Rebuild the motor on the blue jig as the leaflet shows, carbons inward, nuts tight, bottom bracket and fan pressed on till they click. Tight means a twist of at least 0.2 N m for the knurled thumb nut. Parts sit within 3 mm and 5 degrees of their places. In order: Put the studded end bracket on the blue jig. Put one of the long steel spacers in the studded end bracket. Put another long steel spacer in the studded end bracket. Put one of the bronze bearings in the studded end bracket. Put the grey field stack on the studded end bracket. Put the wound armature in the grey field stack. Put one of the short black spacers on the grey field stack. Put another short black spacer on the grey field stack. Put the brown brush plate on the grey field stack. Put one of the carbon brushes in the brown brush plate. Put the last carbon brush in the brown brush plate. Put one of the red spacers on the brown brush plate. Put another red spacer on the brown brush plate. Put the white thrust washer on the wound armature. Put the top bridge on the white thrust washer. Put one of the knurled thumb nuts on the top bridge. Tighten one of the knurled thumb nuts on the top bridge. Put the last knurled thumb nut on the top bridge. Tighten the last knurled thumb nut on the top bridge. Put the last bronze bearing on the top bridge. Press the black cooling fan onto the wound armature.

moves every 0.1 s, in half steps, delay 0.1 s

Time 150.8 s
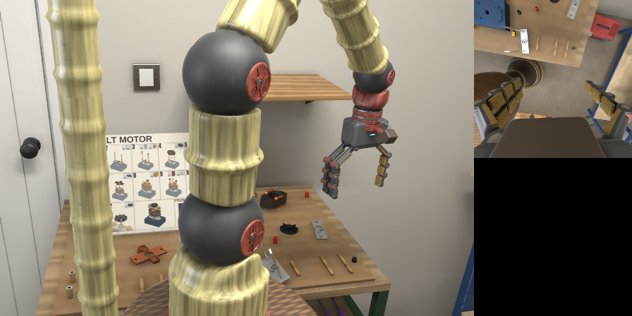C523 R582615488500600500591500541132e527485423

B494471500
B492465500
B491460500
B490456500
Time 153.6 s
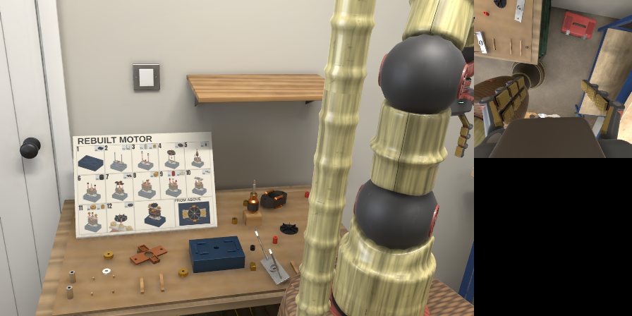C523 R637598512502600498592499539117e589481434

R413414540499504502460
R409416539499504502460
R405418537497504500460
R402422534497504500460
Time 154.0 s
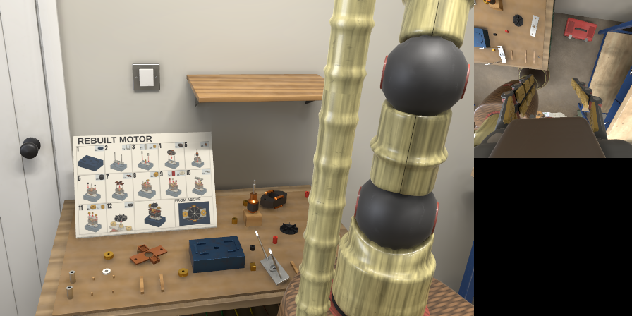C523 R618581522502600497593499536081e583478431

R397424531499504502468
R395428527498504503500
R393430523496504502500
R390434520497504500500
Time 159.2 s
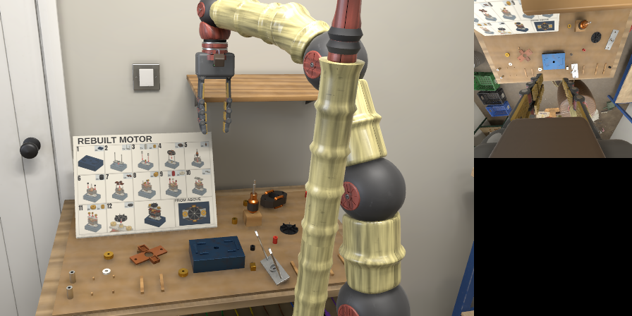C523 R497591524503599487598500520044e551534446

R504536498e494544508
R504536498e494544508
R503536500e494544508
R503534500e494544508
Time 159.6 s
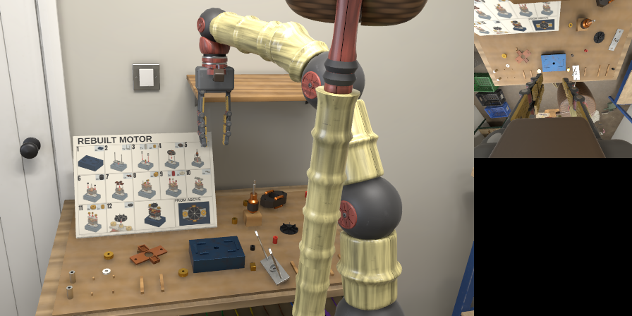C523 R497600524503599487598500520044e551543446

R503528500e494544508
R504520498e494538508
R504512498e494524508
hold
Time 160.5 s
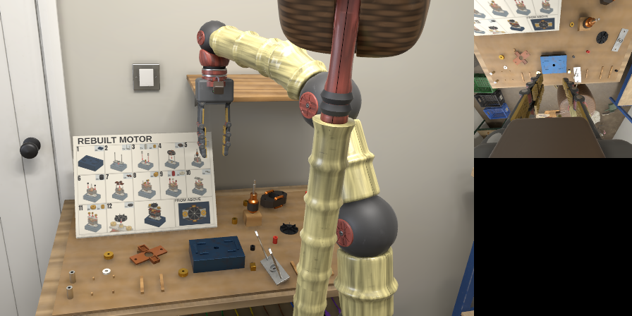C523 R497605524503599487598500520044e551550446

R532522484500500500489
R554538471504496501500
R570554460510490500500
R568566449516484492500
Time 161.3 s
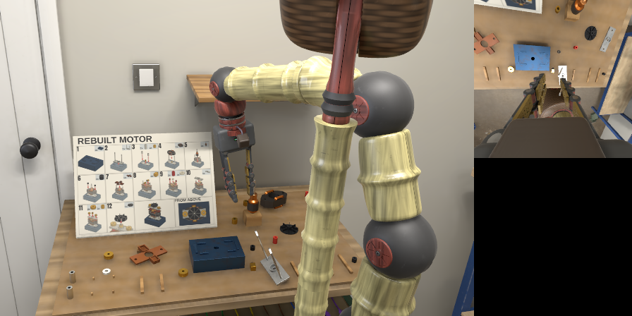C523 R516630507520598505592480533033e565544423

R547572440513496472500
R543552459506498485500
R534532475
R520514487498502499500
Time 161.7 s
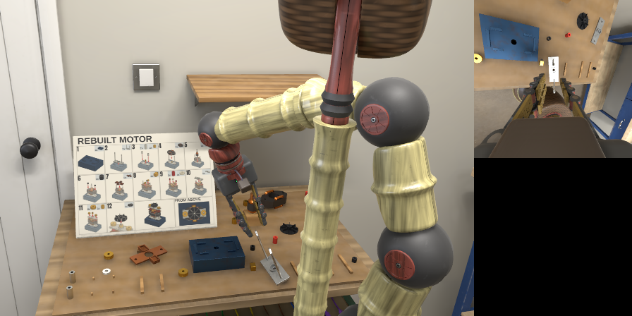C523 R524644495536592514586461534033e568545416

hold
hold
hold
hold
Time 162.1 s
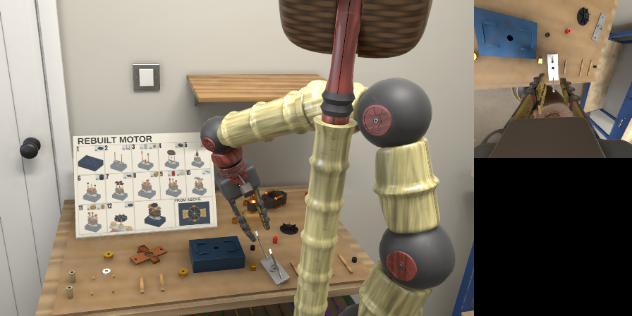C523 R526646495537592513586461533033e569545416

hold
R504494498
R506494499
R506494499
hold
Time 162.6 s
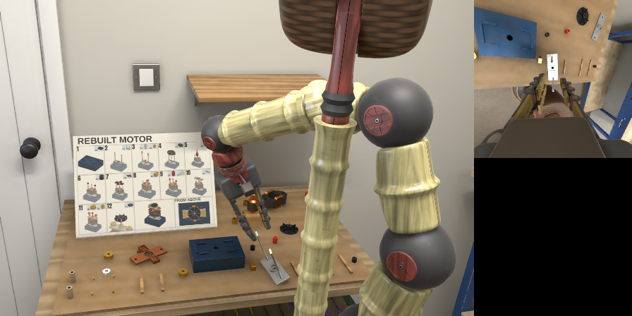C523 R526645494537592513586461533033e569545415

hold
R505512504
R510530507
R519552512
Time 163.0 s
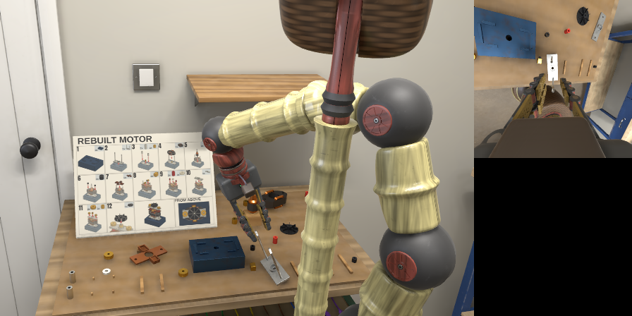C523 R527647495537592513586461533033e569545416

R527564510
R532570511
R533570509
R530570510
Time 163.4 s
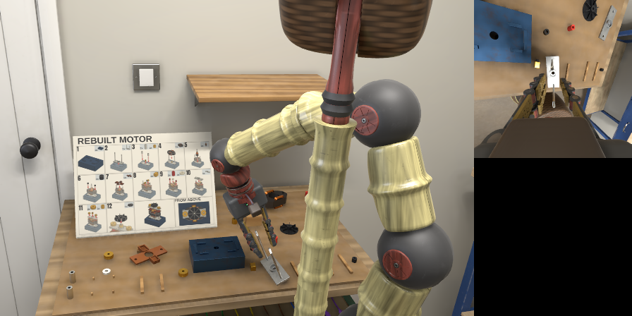C523 R532662498537592513586461533033e566546419

R528568509
R524552508
R519534504
R514522501
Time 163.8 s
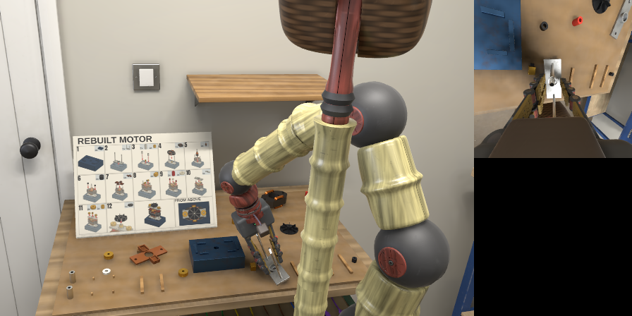C523 R537675500537592513586461533033e563549424

R510516500
hold
R506508502
hold
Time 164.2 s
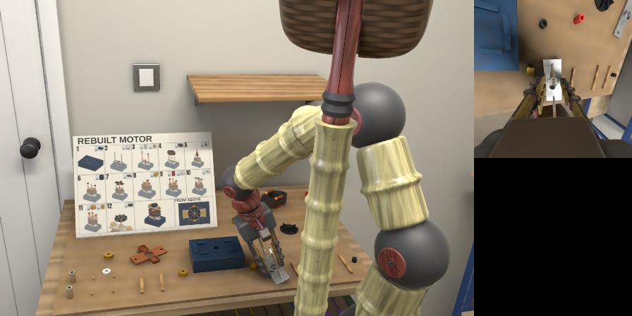C523 R538677500536592513586461533033e563549425

hold
R504504501
R503500500500500500490
R503498500500500500490
R503498500501500498490
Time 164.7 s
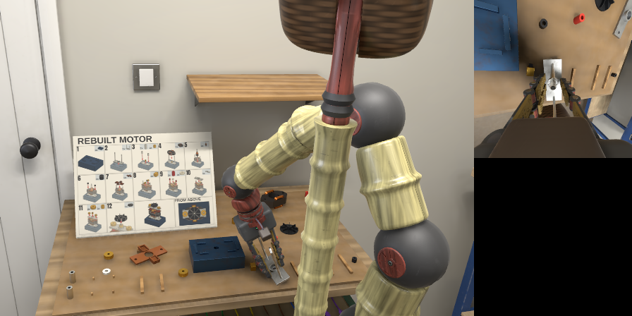C523 R538677500536592513586461533033e563549425

hold
hold
R503498500500500500488
hold
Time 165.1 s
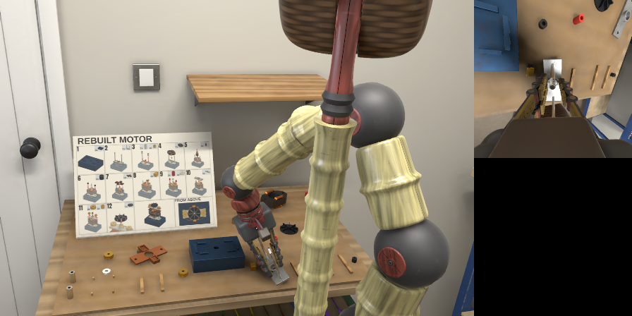C523 R538677500537592513586461533025e563549425

hold
hold
hold
R503498500499500502500
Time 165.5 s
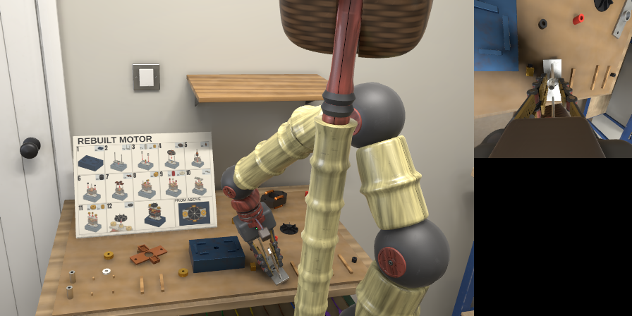C523 R538677500537592513586461533024e563549425

R504490498498500506500
R506480499495500514500
R509474502487500530500
R513474502483500547500
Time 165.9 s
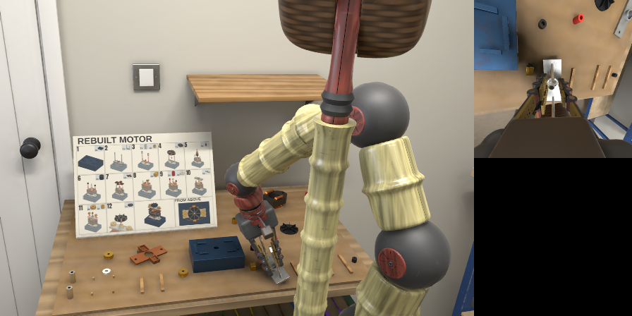C523 R538675500530595510589468534024e567548421

R513472502484498545500
R508472503487492535500
R494466505492478517500
R481458508498462506500
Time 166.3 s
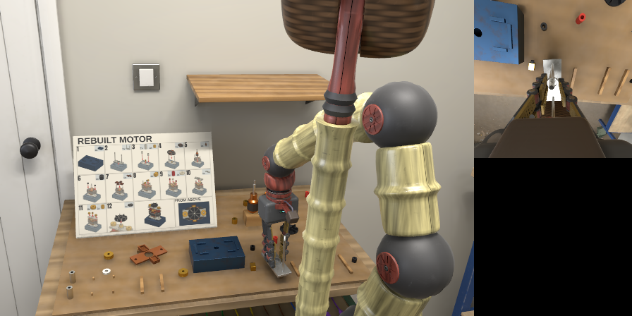C523 R540670500500600500592500540024e572546417

R460448510500446500500
R442446514500432500500
R427458521500424500500
R419476522500422500500
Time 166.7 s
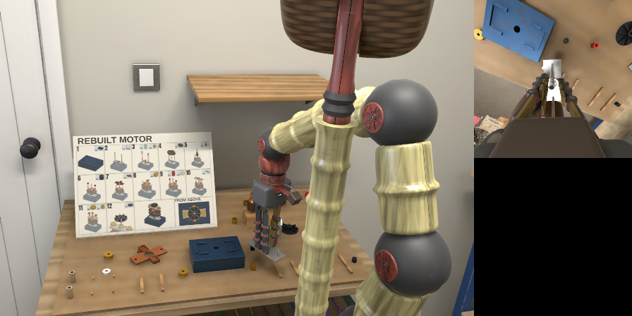C523 R532660503500600500571500570024e571546417

R415492524500422503500
R414502521500422503500
R420510520500426503500
R428512519500432503500
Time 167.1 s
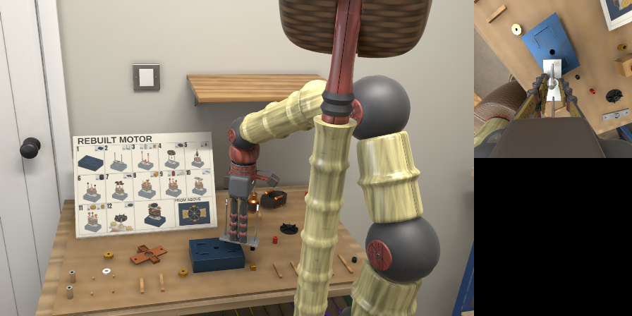C523 R514658509500600500520500598024e564547427

R448510513500448503500
R467506508502466501500
R486500502502484501500
hold
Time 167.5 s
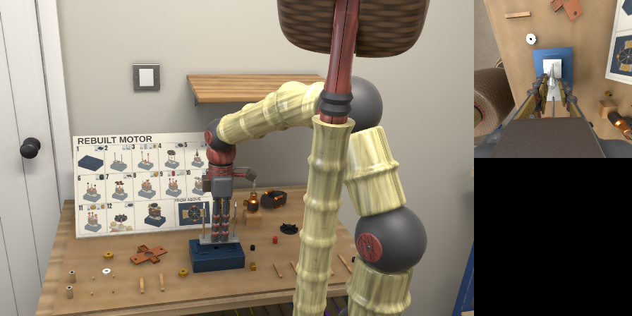C523 R501661512500600500479500598024e556549434

R504496501500500503500
hold
R503498500
hold
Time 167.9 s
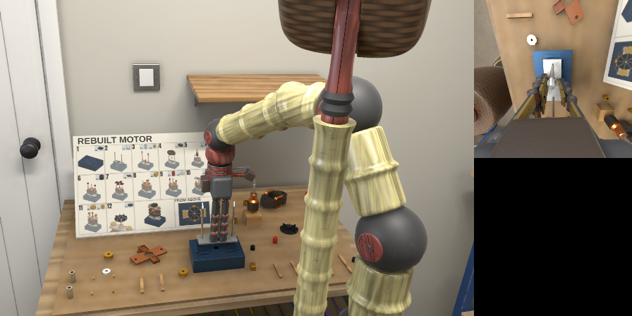C523 R501661512499600500478500598024e557549434

hold
R503508500
R502520501498498499500
R499524502
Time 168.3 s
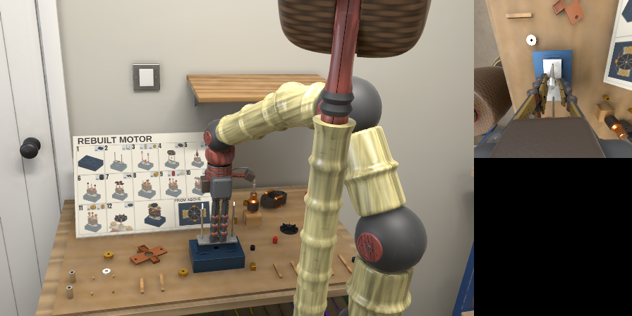C523 R501662513499600500478499598024e557549435

R499520502500498500500
R503516500
R504512498
hold
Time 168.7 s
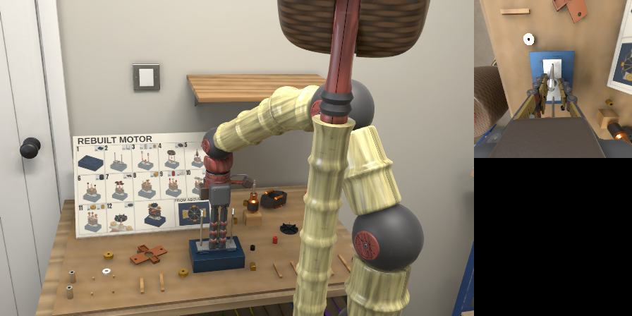C523 R500667513499600500477500597024e555550437

R503508500
hold
hold
R501512498
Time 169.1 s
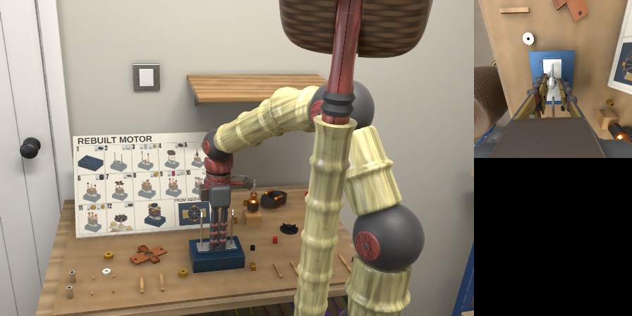C523 R500668513500600500477500597024e554551438

R501518498
R501526498
R503532500
R503532500
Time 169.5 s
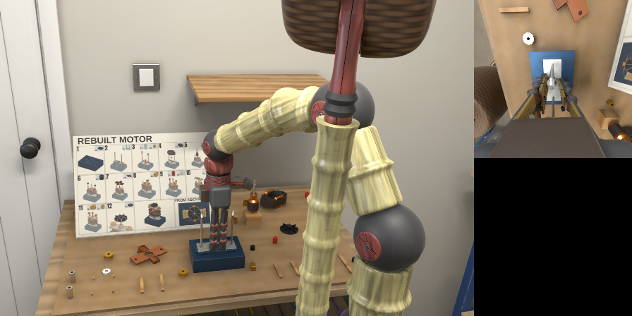C523 R500668513500600500477500597024e554551438

hold
hold
R501522498
R501512498
R501504498
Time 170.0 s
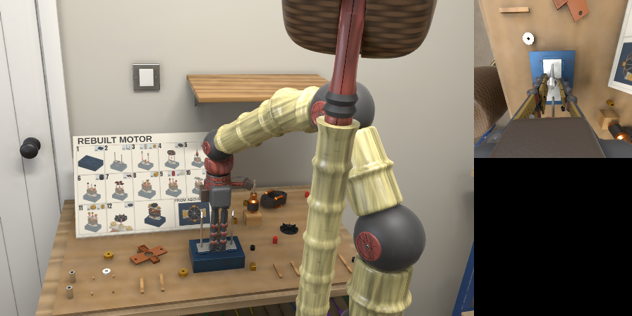C523 R500668513500600500477500597024e554551438

R503494500
hold
hold
hold
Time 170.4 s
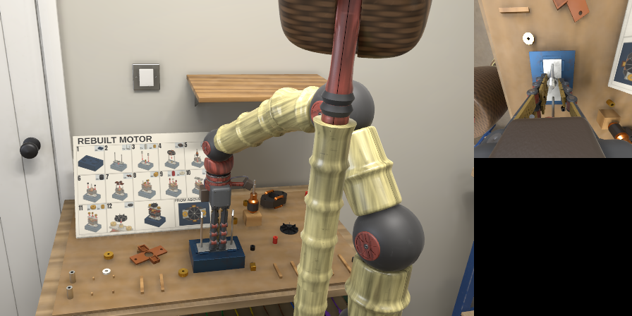C523 R500668513500600500477500597024e555551437

R503498500500500500510
hold
hold
hold
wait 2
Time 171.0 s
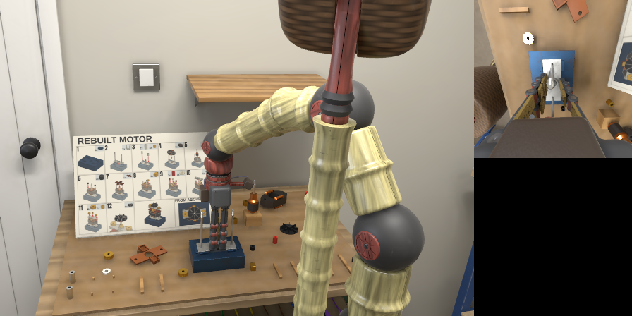C523 R500668513500600500477500597030e555551437

R502496497
R502484494
R501468488
R500458470
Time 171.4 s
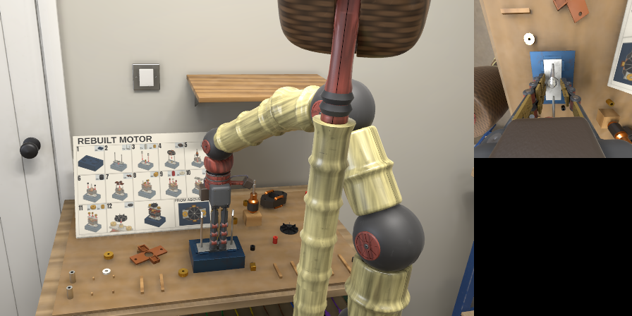C523 R500666512500600500477500597034e555550437

R495460449500500500497
R479462427
R460466413500504500500
R431476416499518502500
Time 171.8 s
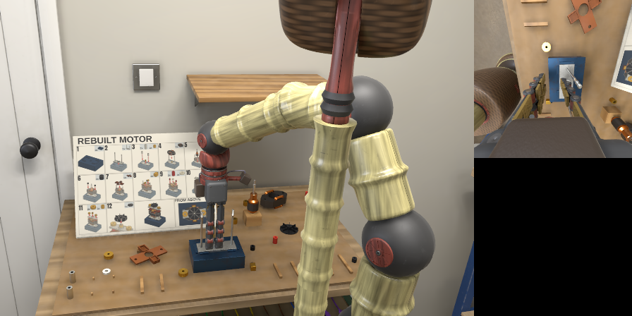C523 R495658498500600501478499598034e560547426

R408490426497536500500
R391504442497554500500
R383510453499568502500
R380514460499574502500
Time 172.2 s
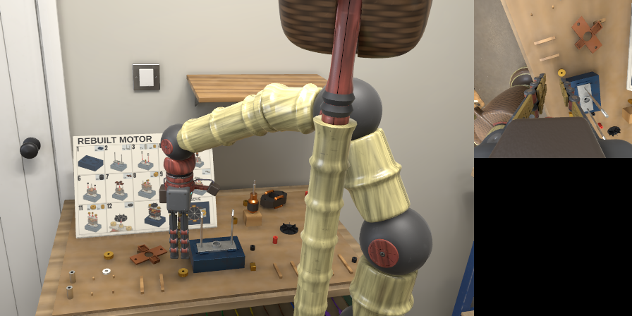C523 R475657486501600501508499600031e554548426

R377516464499574502500
R377520468499574504500
R377520468499574504500
R377518464500574503500
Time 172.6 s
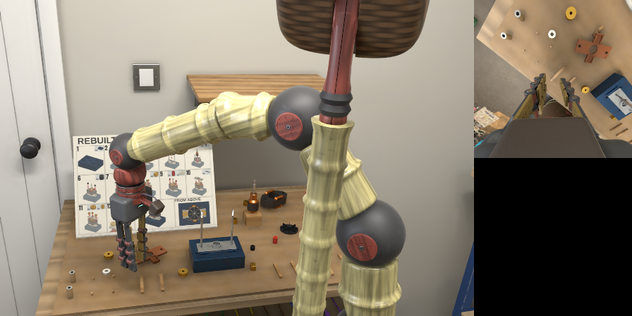C523 R445662478501600500564499577031e532555432

R377514461500574503500
R384512461500570503500
R398512466500562503500
R425508474499548504500
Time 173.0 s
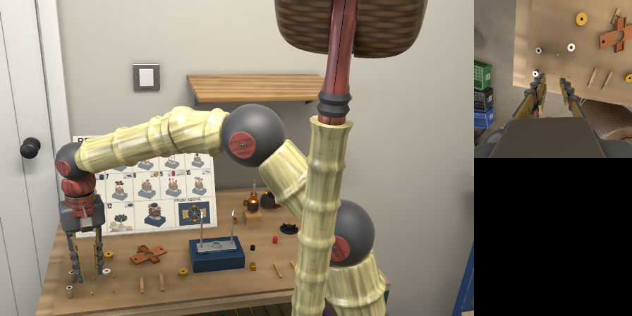C523 R420665471501600500593499536031e513565433

R452504484499532504500
R480498493
R496498499500504503500
hold
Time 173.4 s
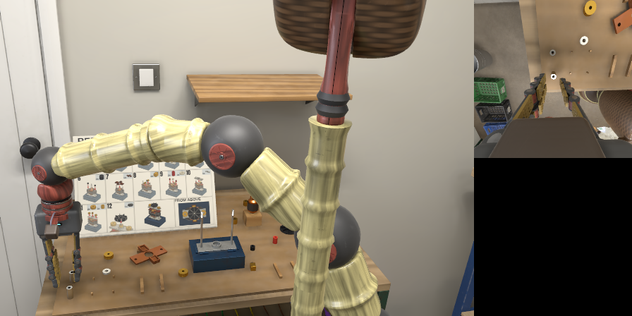C523 R414666468500600500598500522031e509568433

hold
hold
hold
R503508502500500500494
R504522505
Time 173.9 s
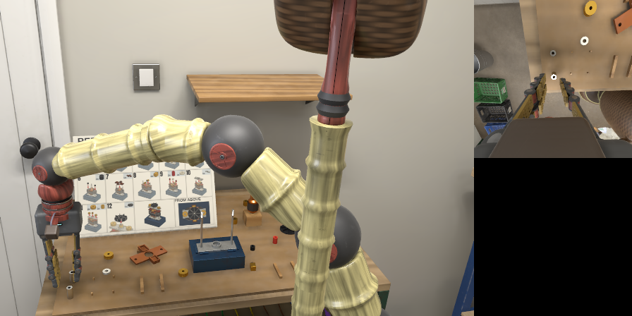C523 R413666469499600500598500522031e509568433

R504542505
R504550505
R503544502
R503530500
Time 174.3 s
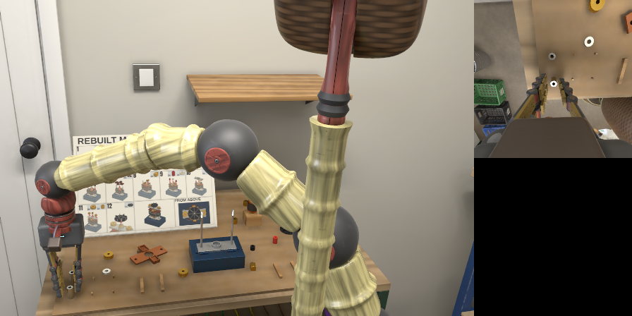C523 R414677470500600500598500522025e506571435

R504518498
R504512498
R503506500
R503508500
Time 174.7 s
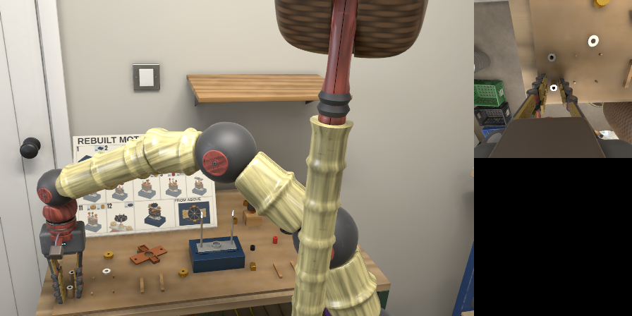C523 R414680470499600500598500522025e506572435

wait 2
R503504500
R503500500500500500490
R503500500500500500490
R503500500500500500483
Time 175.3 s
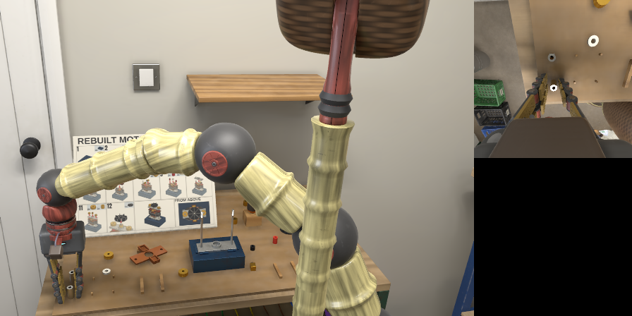C523 R414680470500600500598500522025e505572435

hold
hold
hold
hold
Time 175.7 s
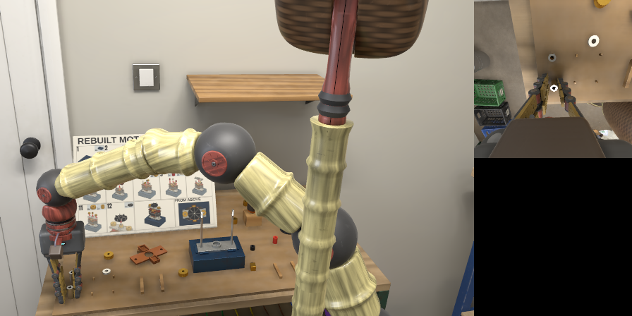C523 R414680470500600500598500522013e506572435

hold
hold
R504498498500500500495
R506494499
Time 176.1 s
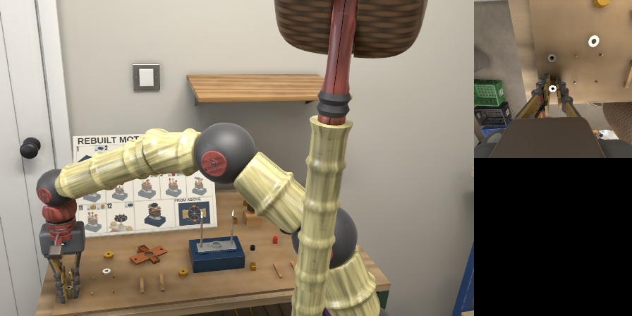C523 R414680470500600500598500522011e506572435

R507482500
R514466505
R534452518
R559448531
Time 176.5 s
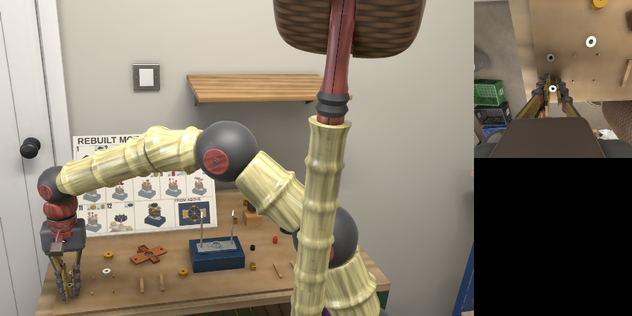C523 R415677471500600500598500522011e507570435

R579442544
R595440553
R600438557
R601440558
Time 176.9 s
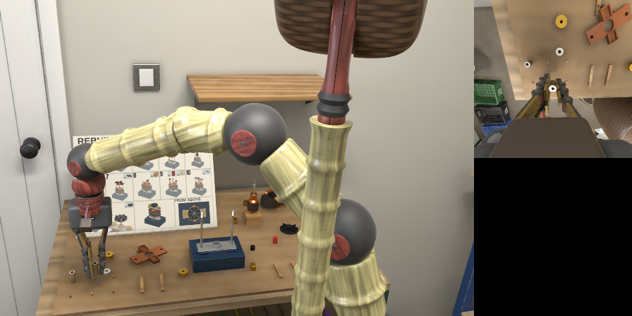C523 R433664481499600500598501522011e525559436

R601442558
R601442558
R601440558
R601440558
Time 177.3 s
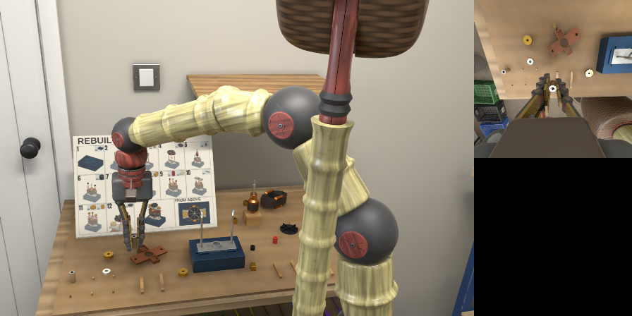C523 R452654491499600500598501522011e537554435

R603442556
R603444556
R598446556
R587452550
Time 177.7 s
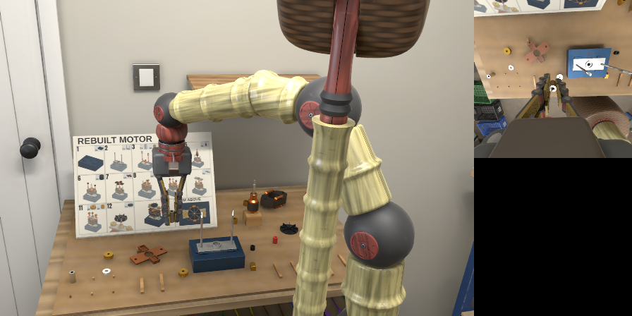C523 R474642503499600500598501522011e549549433

R567464537
R544476525
R522486511
R508494503
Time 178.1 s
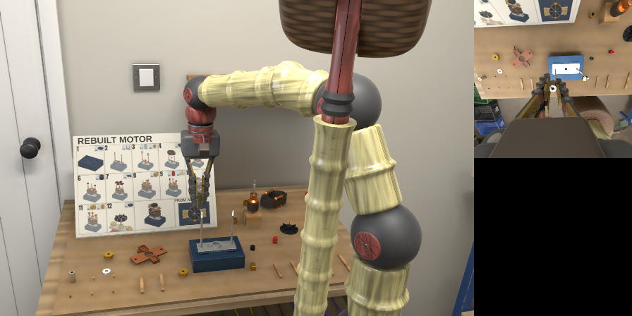C523 R489634511499600500598501522011e556547432

hold
hold
R504508498
R506520495
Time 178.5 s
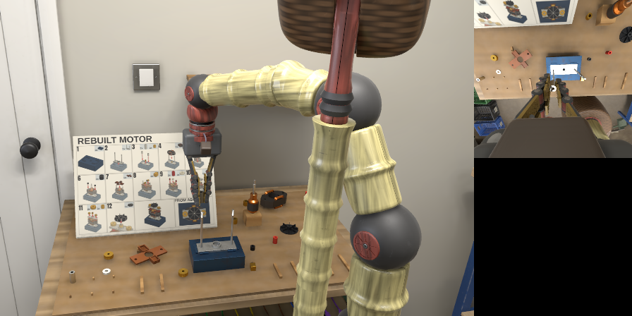C523 R489634512500600500598500522011e556547432

R508526493
R506522495
R505518496
R504514498
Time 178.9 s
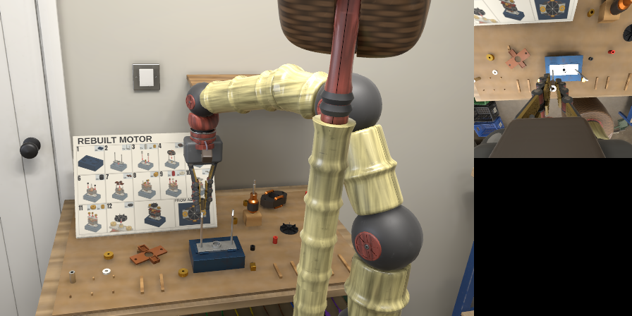C523 R490639511500600500598500522011e556547432

R503506500
hold
hold
R503514500
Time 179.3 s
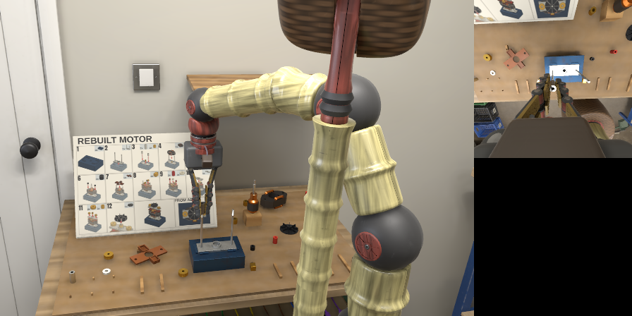C523 R490642511500600500598500522011e555548433

R503530500
R504524498
hold
R502496497
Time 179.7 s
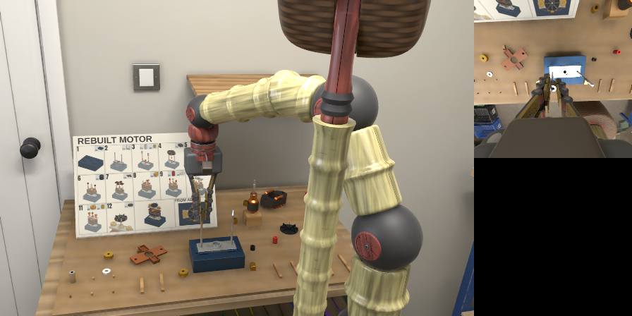C523 R490647511500600500598500522011e555548433

hold
R503498500498500499500
hold
R503508500
